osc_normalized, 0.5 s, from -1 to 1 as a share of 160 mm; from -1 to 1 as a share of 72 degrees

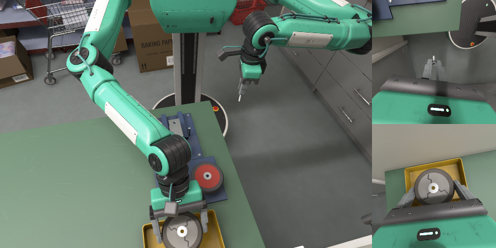R 870 -72 88, 56 10 -82, 17 -99 0, 101. L 464 143 157, -1 0 -100, -100 9 1, 12. Base. Camera 982 -71 673, -60 3 -80, 5 100 1

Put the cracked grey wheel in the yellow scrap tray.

[0.036, 0.005, -0.064, 0.000, 0.000, 0.000, -0.64, 0.000, 0.000, 0.000, 0.000, 0.000, 0.000, 1.00, 0.000, 0.000, 0.000]
